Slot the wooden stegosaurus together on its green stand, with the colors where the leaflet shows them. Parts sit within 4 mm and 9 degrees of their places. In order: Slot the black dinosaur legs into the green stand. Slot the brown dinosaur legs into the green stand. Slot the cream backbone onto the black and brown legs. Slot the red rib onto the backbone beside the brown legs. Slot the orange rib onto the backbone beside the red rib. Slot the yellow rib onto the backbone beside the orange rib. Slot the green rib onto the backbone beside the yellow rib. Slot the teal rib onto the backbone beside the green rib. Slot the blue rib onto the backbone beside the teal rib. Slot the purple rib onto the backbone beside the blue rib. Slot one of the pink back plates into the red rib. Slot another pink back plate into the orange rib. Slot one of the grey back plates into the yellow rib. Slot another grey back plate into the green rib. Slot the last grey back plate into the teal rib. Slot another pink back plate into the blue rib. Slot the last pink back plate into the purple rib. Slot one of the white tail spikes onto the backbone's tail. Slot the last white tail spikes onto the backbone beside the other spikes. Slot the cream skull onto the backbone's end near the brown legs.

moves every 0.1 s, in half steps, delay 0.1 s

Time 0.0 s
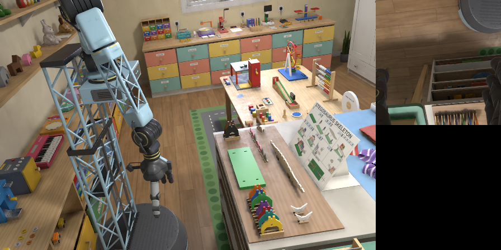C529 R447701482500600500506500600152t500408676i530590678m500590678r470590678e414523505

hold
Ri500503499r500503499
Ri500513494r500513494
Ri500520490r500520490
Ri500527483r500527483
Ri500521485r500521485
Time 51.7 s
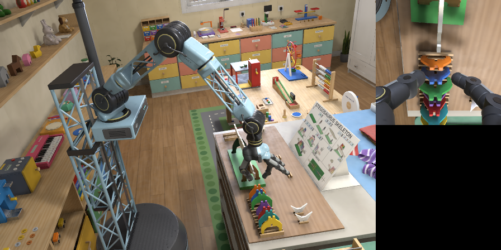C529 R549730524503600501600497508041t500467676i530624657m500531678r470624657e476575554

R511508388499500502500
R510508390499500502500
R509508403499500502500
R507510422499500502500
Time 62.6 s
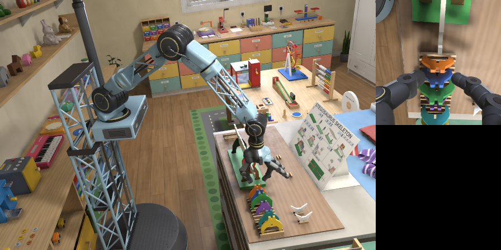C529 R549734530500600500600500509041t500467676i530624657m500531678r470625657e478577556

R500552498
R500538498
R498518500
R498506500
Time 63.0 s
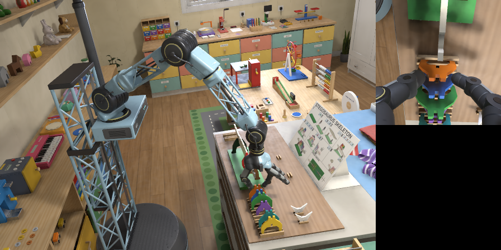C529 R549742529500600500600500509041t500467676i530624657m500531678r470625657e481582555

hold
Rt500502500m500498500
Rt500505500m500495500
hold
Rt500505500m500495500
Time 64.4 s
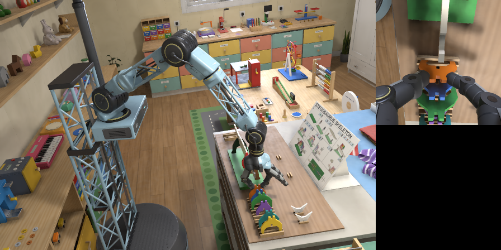C529 R549742529500600500600500509023t500475675i530617663m500522677r470617663e480581555

R499432502i500492505r500492505
R500414506i500492505r500492505
R500398515i500492505m500478492r500492505
R499390527i500492505r500492505
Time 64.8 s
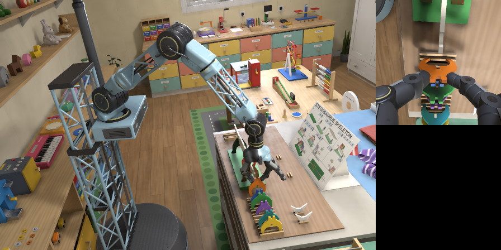C529 R549728530501600500600499509023t500476675i530607670m500522678r470607669e474570558

R497394544i500492504r500492505
R496402559i500492504r500492504
R495418578
R492432593502500500500
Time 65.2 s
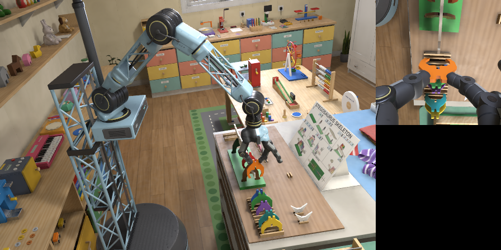C529 R548707539501600500600499509023t500476675i530597675m500522678r470598675e466557568

R491450605
R492464609
R493474613
R492484609
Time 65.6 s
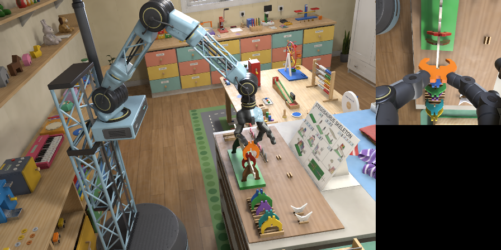C529 R547697560502600500600498508023t500476675i530596676m500522678r470596676e461549579

R494516590502502500500
R494556565
R498580533
R499578513
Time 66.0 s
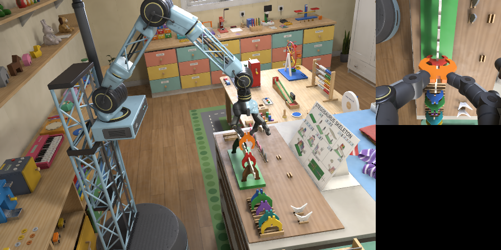C529 R545703577502600501600498507023t500476675i530596676m500522678r470596676e466551585

R500558502
R500538500
R500518500
hold
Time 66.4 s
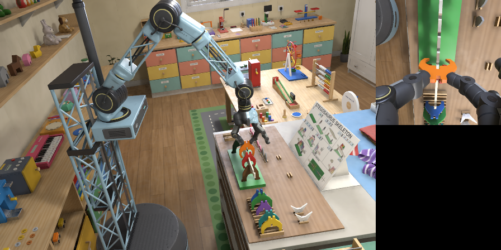C529 R546714578502600501600498507023t500476675i530596676m500522678r470596676e470555584

hold
hold
hold
R500502500
R500506500
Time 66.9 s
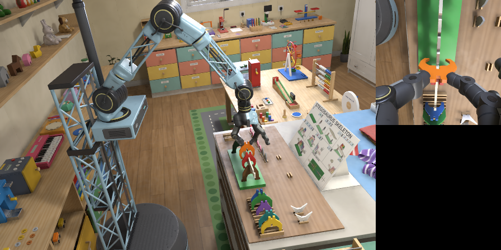C529 R545714578502600501600498508023t500476675i530596676m500522678r470596676e470555584

R500512500498500500500
R500512500
R500512500
R500510498
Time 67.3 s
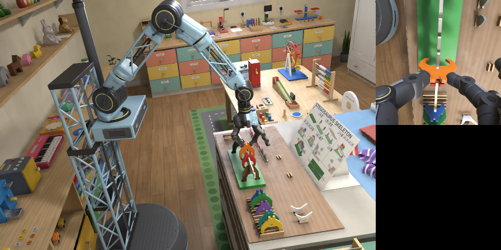C529 R546716578502600500600498508023t500476675i530596676m500522678r470596676e472557585

R500510498
R500510500
R500510500
R500512500
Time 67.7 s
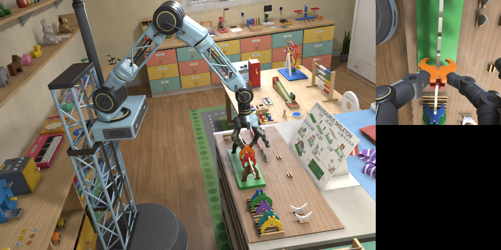C529 R545718578502600500600498508023t500476675i530596676m500522678r470596676e473558585

R500510500
R500510500
R500510498
R500512498
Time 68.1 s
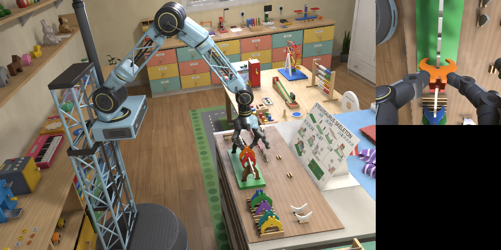C529 R546720578502600500600498508023t500476675i530596676m500522678r470596676e474559584

R500512500
R500512500
R500510500
hold
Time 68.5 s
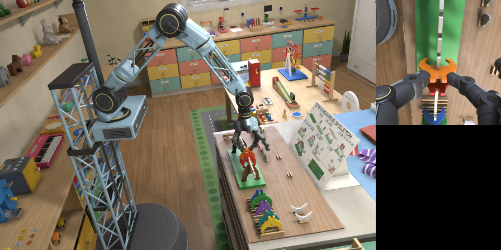C529 R545723578502600500600498508023t500476675i530596676m500522678r470596676e475561584

hold
hold
Rt500511496i500499500m500482493r500499500
Rt500504499m500493498
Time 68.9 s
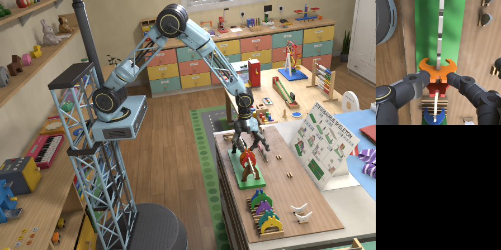C529 R546723577502600500600498508023t500476675i530595676m500522678r470595676e476561584

Rt500499500i500501500m500500501r500501500
Ri500501500m500501500r500501500
R500502500t500499500
Rt500499500m500500499
Rt500497500m500502500
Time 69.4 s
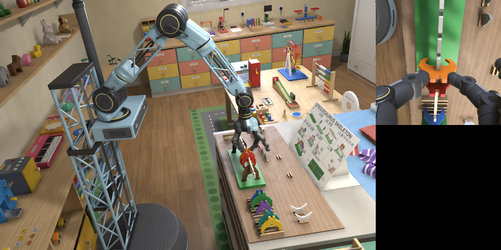C529 R546723578502600500600498508027t500474676i530596676m500524678r470596676e476561584

Rm500503500
hold
Ri500512494r500512494
R500496498t500499500i500517490r500517490
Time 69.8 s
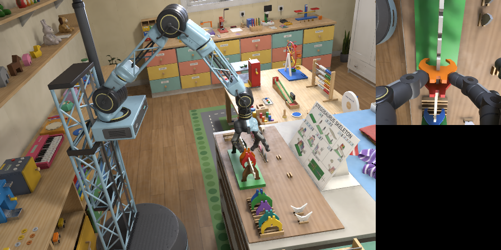C529 R546724578502600500600498508032t500471676i530599675m500527678r470599675e476561584

R500482492t500496500i500520487m500504500r500520487
R501466479i500515489r500515489
R503472448i500512491r500512491
R507494414i500508494
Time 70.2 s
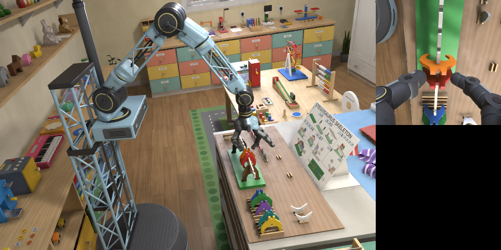C529 R546719573502600500600498508039t500468676i530620661m500531678r470621660e473558582

R510512392r500504497
R511516388
R508512391
R508512391t500499500
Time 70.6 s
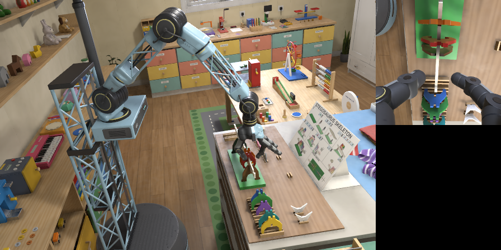C529 R548721551501600501600499508040t500467676i530624657m500531678r470624658e473564569

R509512388500498500500r500501499
R510512390
R510512390
R510514390r500502498
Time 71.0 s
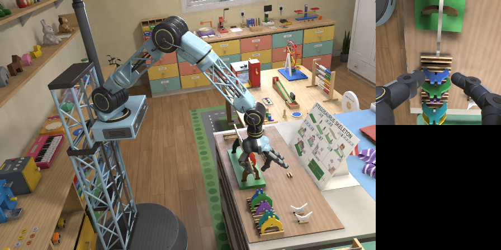C529 R549724529501600501600499509041t500467676i530624657m500531678r470623658e473570557

R509512388
R509512388
R510512390498500500500
R510514390
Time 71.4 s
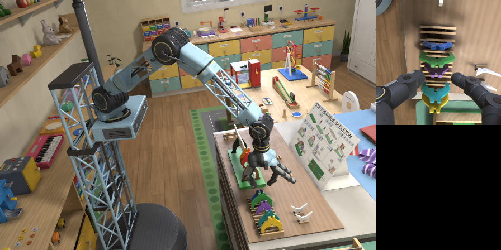C529 R551726506500600501600499509041t500467676i530624657m500531678r470623659e473580545

R510514392
R508512393
R507510405
R507510422
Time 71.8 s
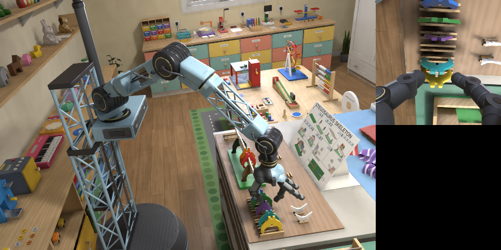C529 R553729485500600501600500509041t500467676i530624657m500531678r470623659e473591535

R504512451
R500516477
R501512496
hold
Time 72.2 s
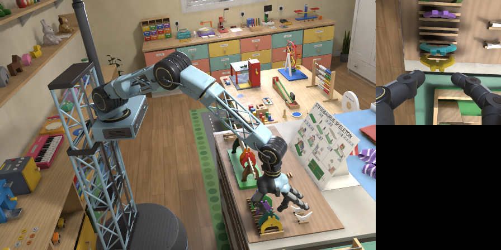C529 R553732479500600500600500509041t500467676i530624657m500531678r470623659e474596531

hold
hold
R500514498
R499532496
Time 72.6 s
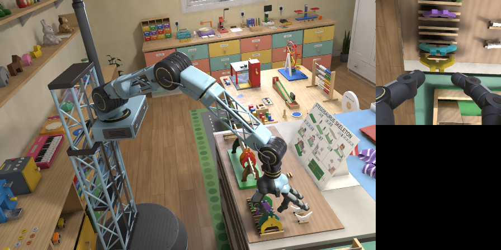C529 R553732479500600500600500509041t500467676i530624657m500531678r470623659e474596531

R500542498
R500540498
R500530500
R500520500
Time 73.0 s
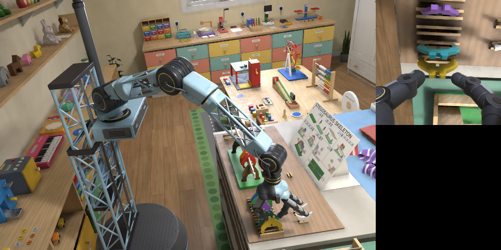C529 R553740478500600500600500509041t500467676i530624657m500531678r470623659e475602530

R500508500
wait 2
Rt500502500m500498500r500502498
R500500502t500505500m500495500
Rm500495500
